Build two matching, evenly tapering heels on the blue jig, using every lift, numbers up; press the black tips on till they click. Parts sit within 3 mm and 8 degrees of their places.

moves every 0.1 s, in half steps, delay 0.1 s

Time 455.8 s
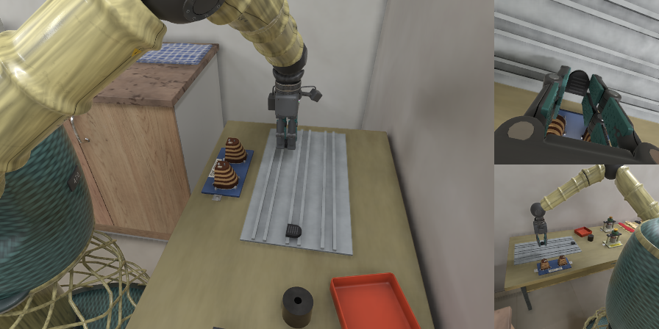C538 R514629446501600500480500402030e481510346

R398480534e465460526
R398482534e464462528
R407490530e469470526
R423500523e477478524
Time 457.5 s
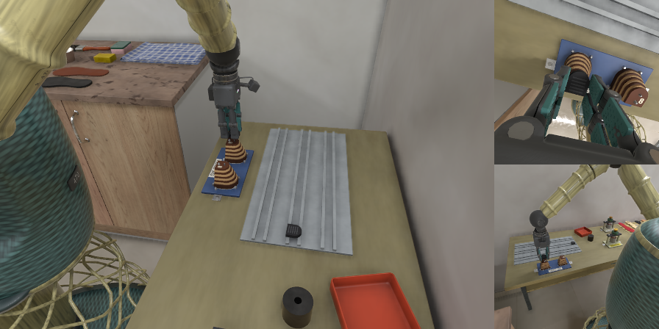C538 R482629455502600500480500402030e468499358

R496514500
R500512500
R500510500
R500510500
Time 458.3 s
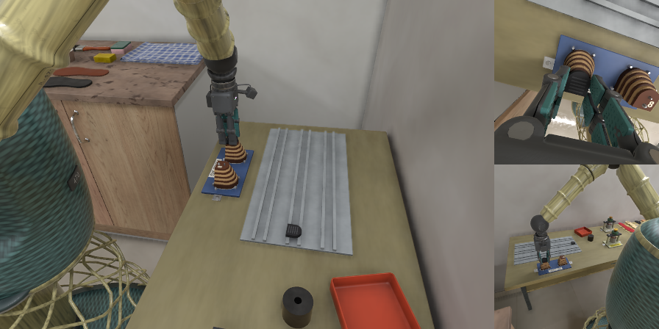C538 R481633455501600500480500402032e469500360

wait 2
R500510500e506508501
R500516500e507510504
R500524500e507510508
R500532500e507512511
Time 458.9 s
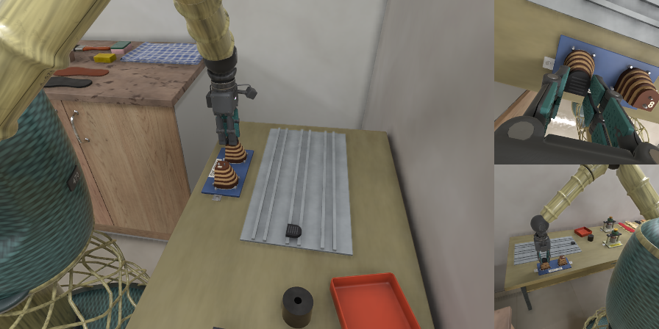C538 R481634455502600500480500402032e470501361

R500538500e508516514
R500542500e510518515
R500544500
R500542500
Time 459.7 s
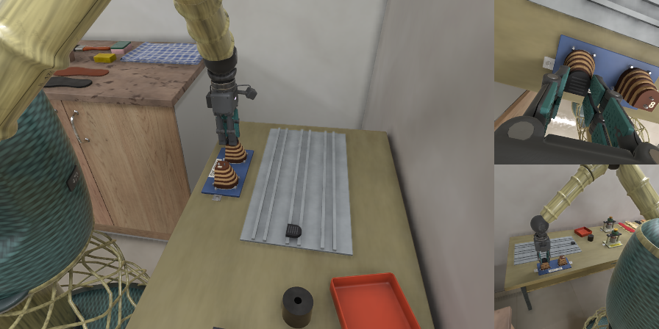C538 R481634455501600500480500402032e470501360

R500496500
R500492500
hold
hold
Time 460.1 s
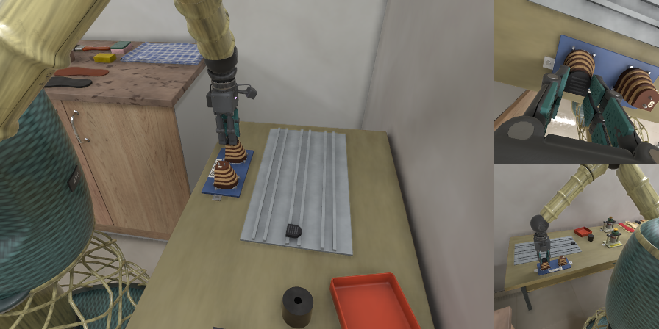C538 R481633455501600500480500402032e469500360

hold
R500504500e504504498
R500508500e504506500
R500506500e503504502
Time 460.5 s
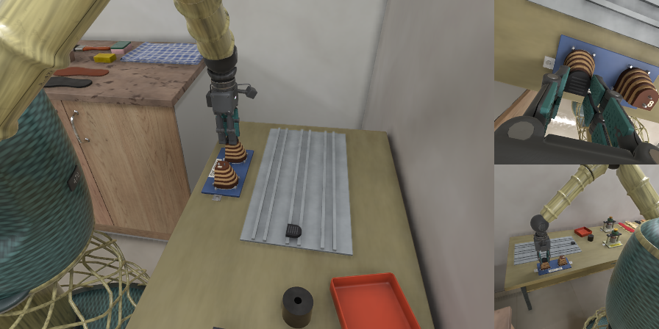C538 R481634455501600500480500402032e470501360

R500502500500500500540
R500502500501500498540
R500502500501500498540
R498502499500500500528
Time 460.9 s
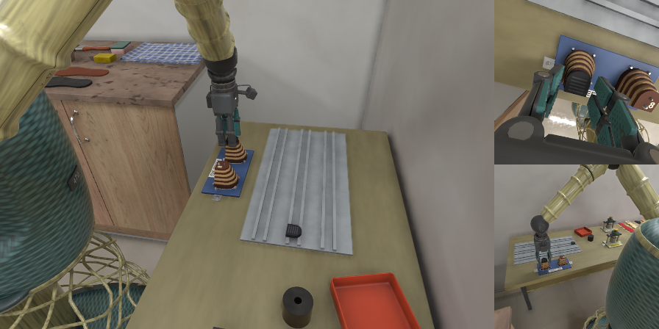C538 R481634455502600500480500402071e469501360

hold
hold
hold
hold
R501488498
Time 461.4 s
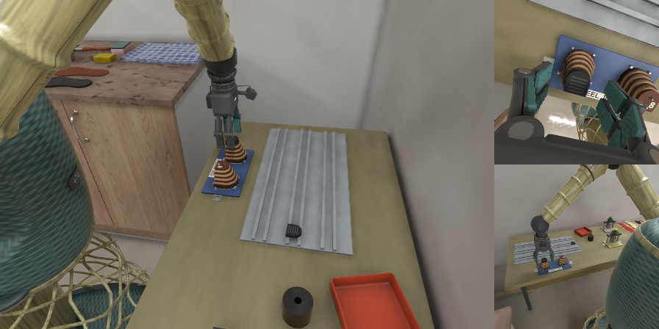C538 R481634455501600500480500402075e470501360

R503476495
R510468478
R520472456500500500469e502488448
R532486433e511494433
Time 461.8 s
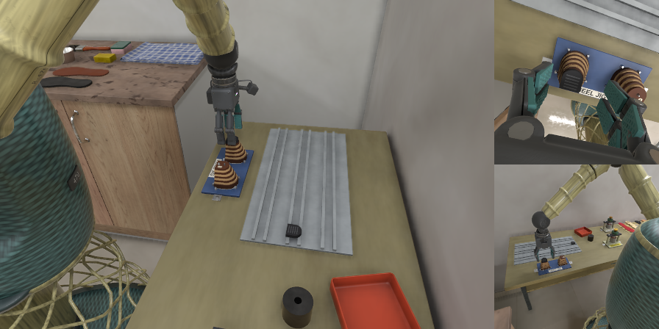C538 R485628448502600500480501402059e469498353

R541502415499502502500e512498426
R544510410e513500425
R543512409e511502424
R543510409500502500500e507504423
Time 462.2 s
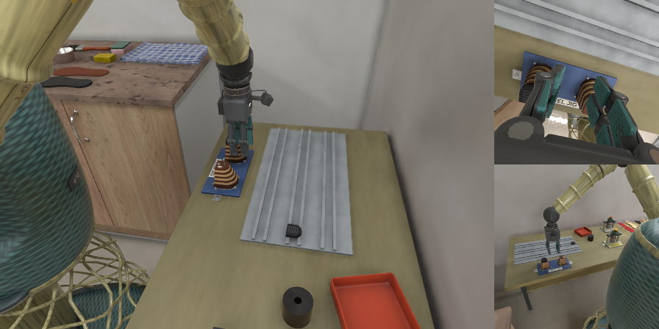C538 R495630428501600500479501402044e472498336

R543510409e506506425
R544510407498502499500e504506424
R543510409497502501500e503508426
R543510409499502502500e501512427
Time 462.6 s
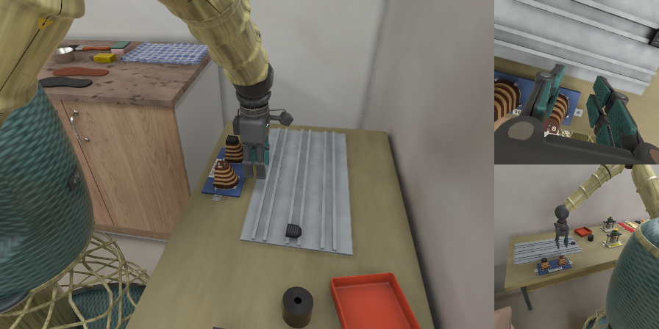C538 R503632410501600500478500402044e473500319

R544510410e499512426
R543512409498502499500e497514429
R542514411498502499500e498516432
R537520422e501518443
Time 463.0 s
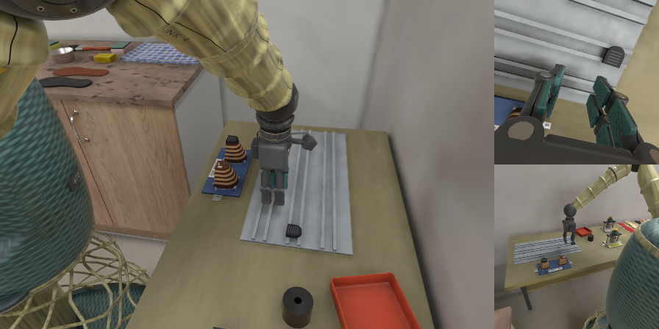C538 R514635388500600501477501403044e473503302

R532526436500502500500e503518458
R522524457e503516474
R512516475e502510488
R504508489e501504498
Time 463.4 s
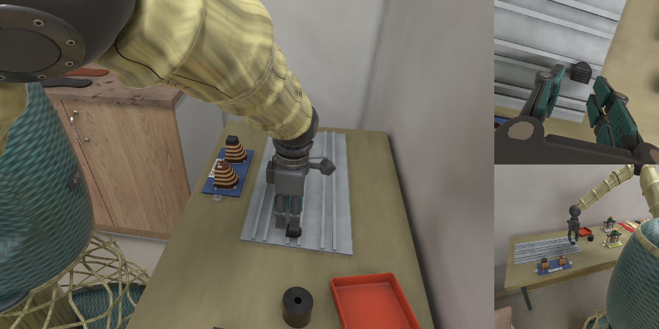C538 R518639379500600501476501403044e473507294

R501502498498500499500e501500503
hold
hold
R500510500
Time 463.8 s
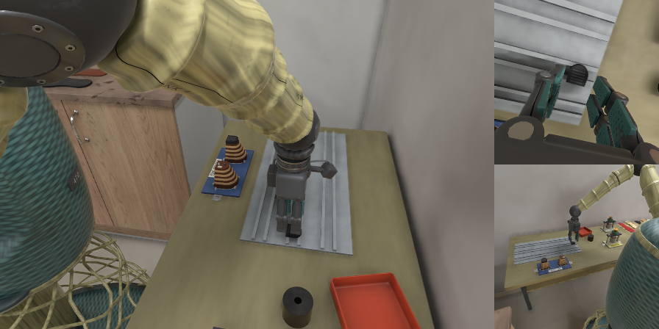C538 R518640379501600500476500403044e473507295

R503520499
R502526501
R501526503
R499522502
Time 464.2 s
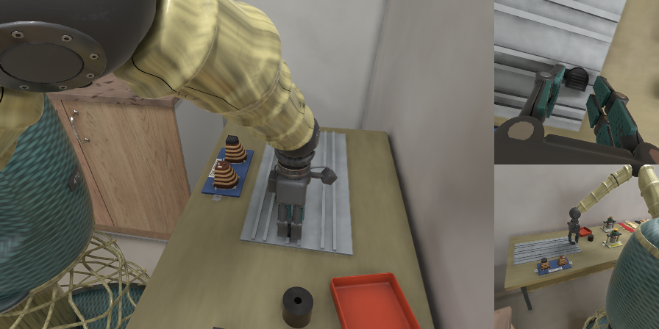C538 R519646379500600500476500403044e475509297

R500516500
hold
R500504500500500500484
hold
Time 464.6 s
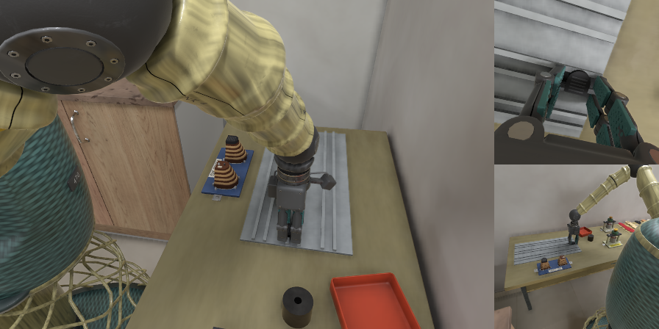C538 R519647379500600500476500403038e476509298

R501500498
hold
hold
R502500501500500500496
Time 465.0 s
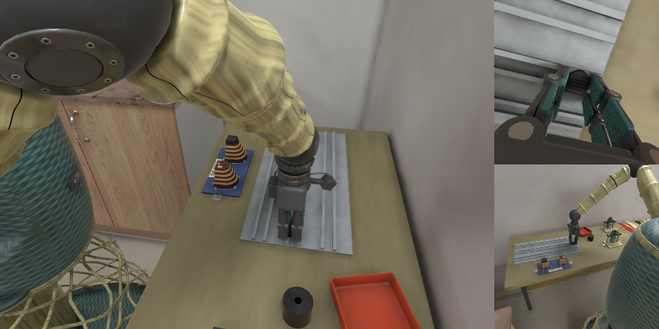C538 R519647378500600500476500403031e476509298

hold
R499500502
hold
hold
R499500502e503506495
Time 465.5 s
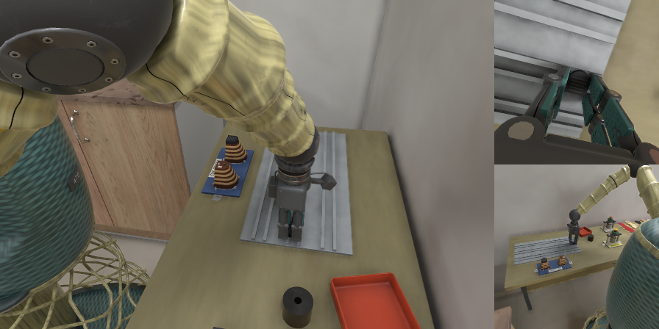C538 R519647379500600500476500403030e476509298

hold
hold
R499486502500500500492
R496470502
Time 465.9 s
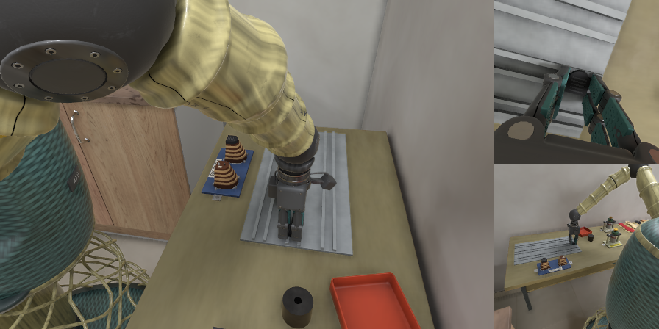C538 R519646379500600500476500403030e476510297

R491450511
R482436524e476472498
R465442549e481470517
R451462569500498500500e489472544
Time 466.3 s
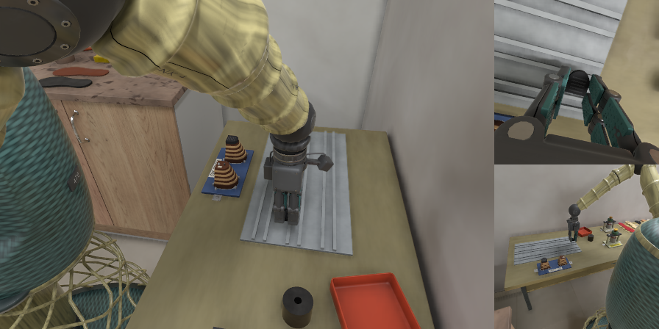C538 R515634385501600500476500403030e472503298

R443474583e493472561
R439480587500498500500e495476566
R439480587e495478569
R439482587502498501500
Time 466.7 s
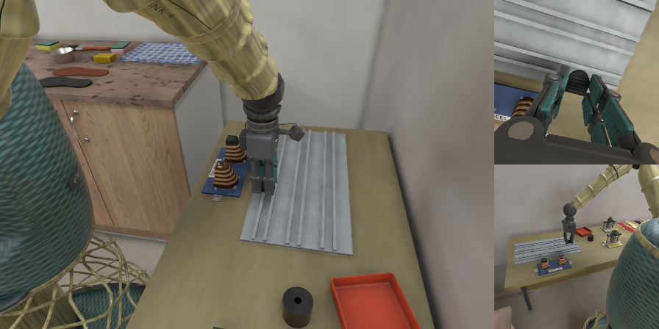C538 R502629403501600500477500403030e470497313

R439482587502496501500
R438484584e491484568
R439490571e491488560
R441498554e490490550
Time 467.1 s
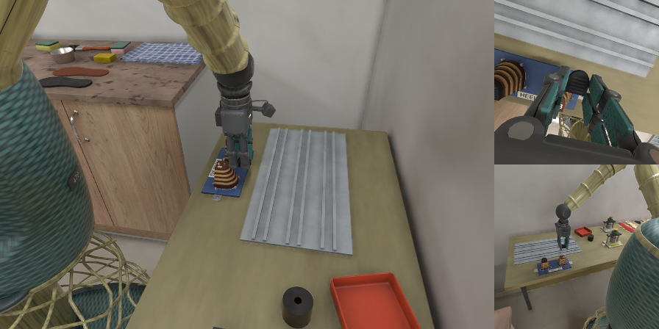C538 R486626422501600500479500402030e467493328

R453504533
R468506516
R485504505
R495502501
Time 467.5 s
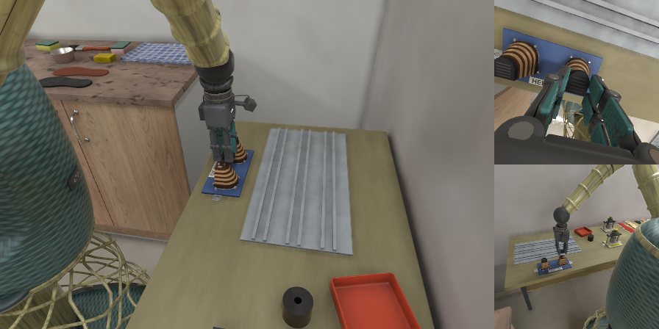C538 R480627426501600500479500402030e465491334

R500500500
R500500500500498500500
hold
hold
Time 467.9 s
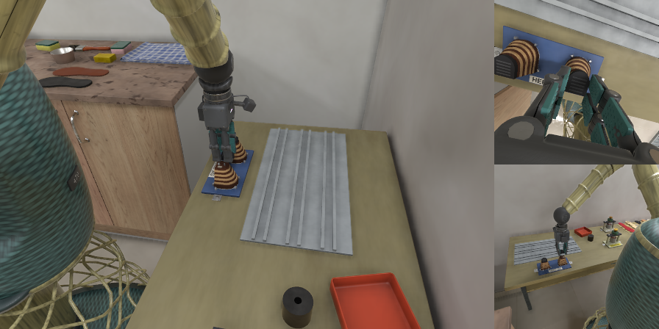C538 R480627426501600500480500402030e465491334

hold
hold
hold
R501500498
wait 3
R495502501
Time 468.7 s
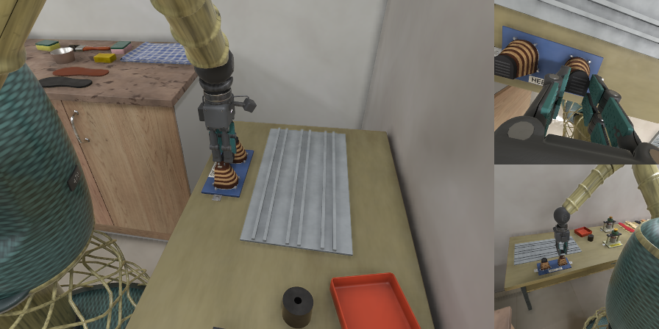C538 R480627426501600500480500402030e465491334

R489504503
R484506504
R482508503
R485512503
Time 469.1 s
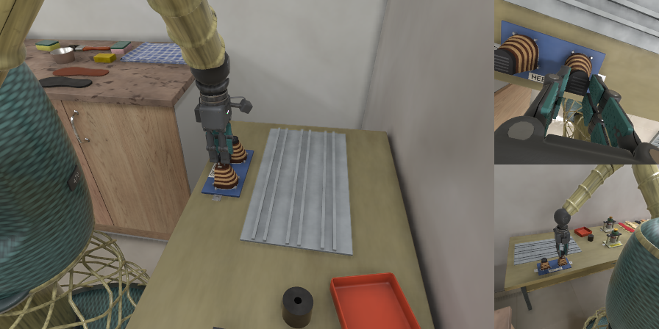C538 R477629426501600500480500402030e464491336

R490514501
R497514501
R500512500e507508504
R500510500e507508504
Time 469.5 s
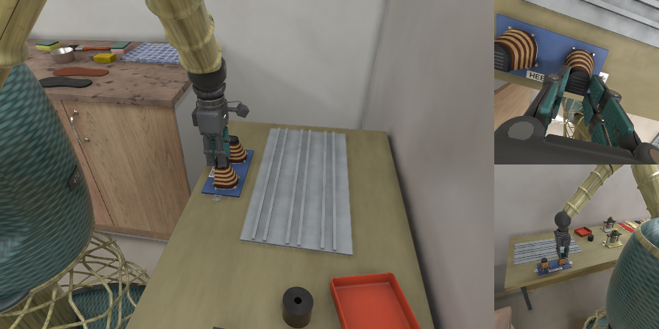C538 R476632426501600500480500402031e465491338

R500508500e504504505
R499508502e503504506
R499508502
R500506500
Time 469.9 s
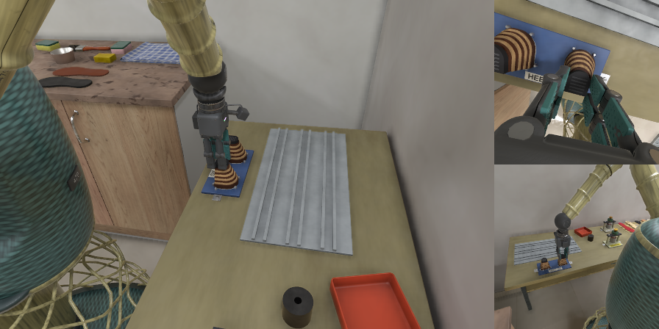C538 R476633427501600500480500402032e466492339

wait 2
R500510500
R500518500
R500524500
R500532500
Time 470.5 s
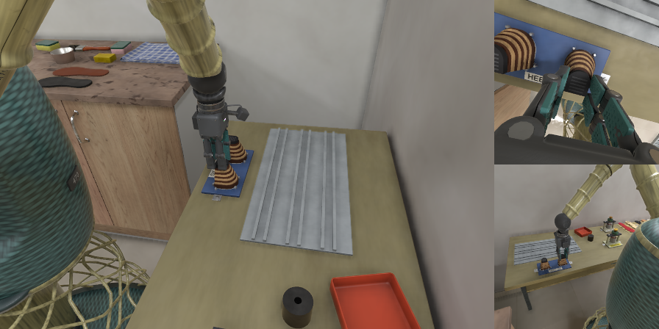C538 R476633427501600500480501402032e465492340

R501538498
R500542500
R500544500
R500542500
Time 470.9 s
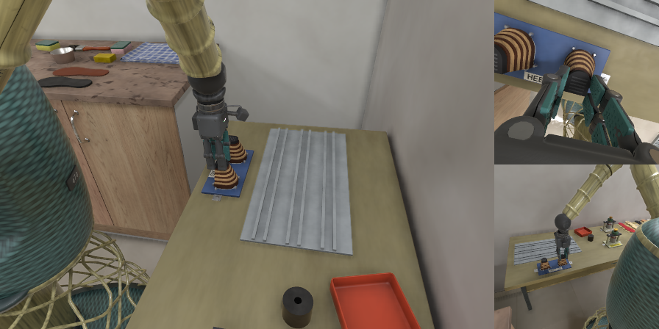C538 R476634426501600500480500402032e466492340

R501534498e512516511
R501524498e510512506
R500512500e505506503
R500502500
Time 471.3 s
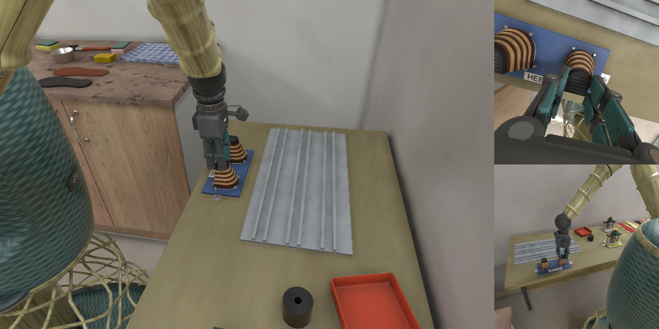C538 R476634426501600500480500402032e466492339

R500496500
R500492500
R500492500
hold
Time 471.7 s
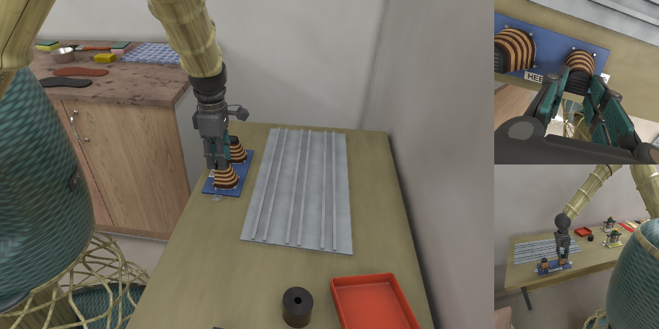C538 R476633426501600500480500402032e465492338

hold
hold
R500504500
R500508500
R500508500
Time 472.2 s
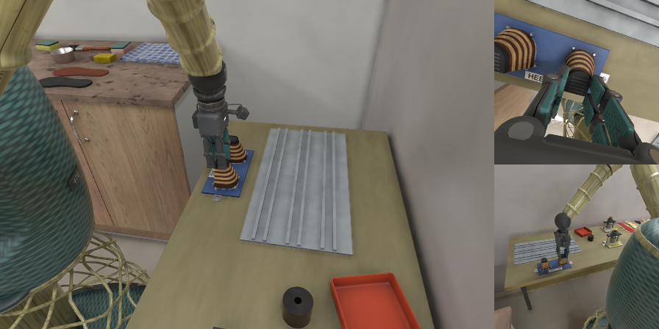C538 R476633426501600500480500402032e466492339

R500502500500500500540
R500502500500500500540
R500502500500500500538
hold
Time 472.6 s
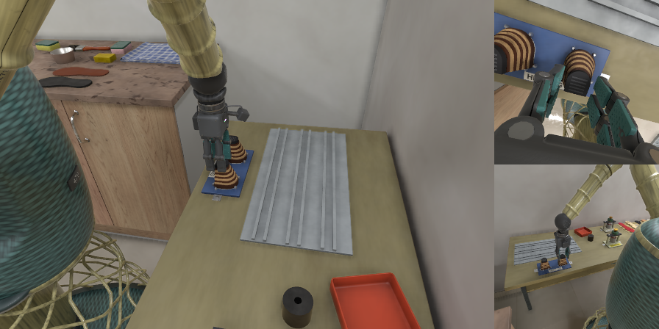C538 R476634426500600500480500402071e466492339

hold
hold
R499488502
R499476502e495494485
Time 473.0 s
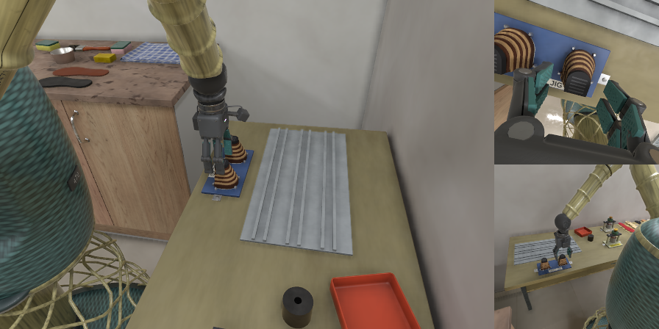C538 R476633426500600500480500402074e465492339

R501458498e492490474
R504446498e487486467
R513438498e487486463
R523438497e490490462
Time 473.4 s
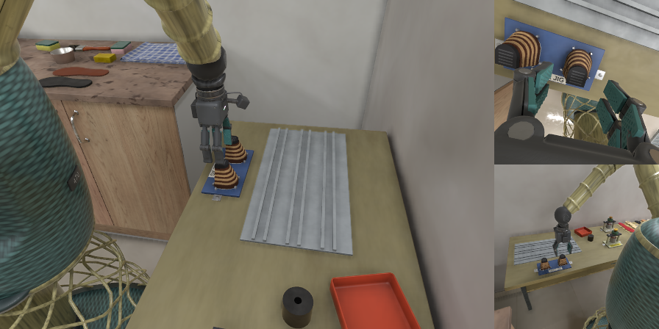C538 R478620426501600500480501402074e463489332

R536440493e495496460
R548444488e500502461
R553448489e502504464
R550456489e502504471
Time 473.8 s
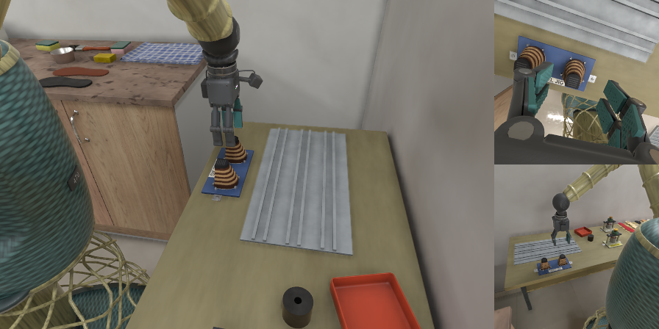C538 R488608424500600500480501402074e462489323

R537468491e501504482
R524480495e500502491
R510490499e501500498
hold
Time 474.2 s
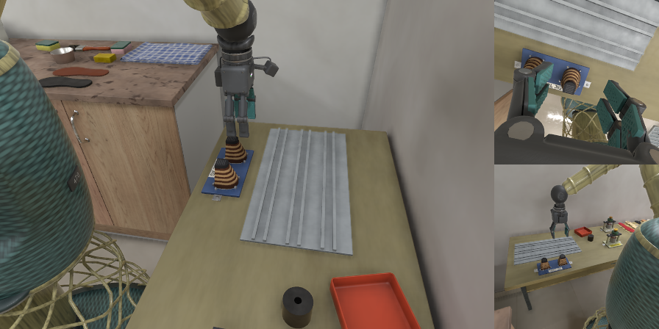C538 R493604423500600500480500402074e462489320

hold
hold
hold
hold
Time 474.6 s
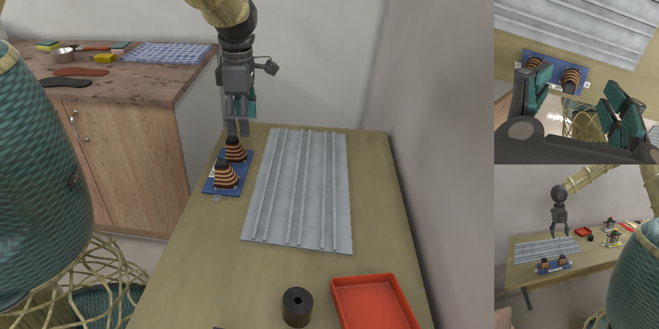C538 R493604423501600500480500402074e462489320

hold
hold
hold
hold
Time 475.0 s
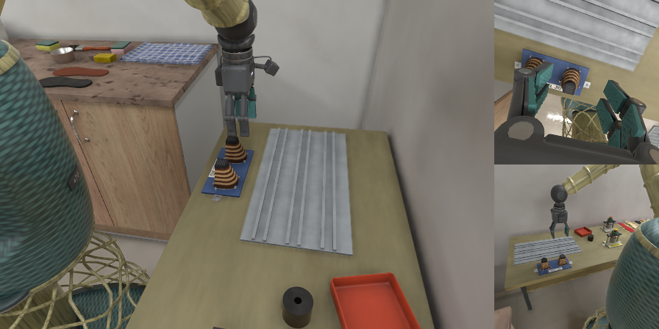C538 R493604423501600500480500402074e462489320

done
